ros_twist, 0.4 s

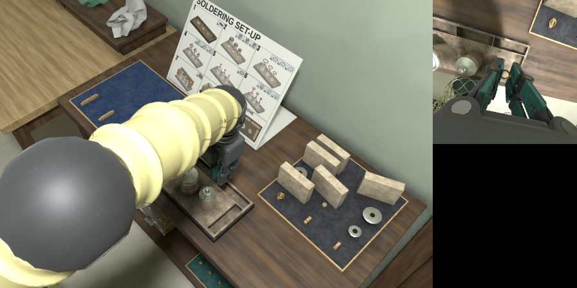R 645 -378 157, 0 0 -100, -19 -98 0, 15. Camera 199 -687 977, 49 36 -79, 60 -80 0

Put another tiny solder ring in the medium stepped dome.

twist: {linear: {x: -0.043, y: 0.178, z: -0.013}, angular: {x: 0.00, y: 0.00, z: 0.00}}
gripper: {position: 0.013}
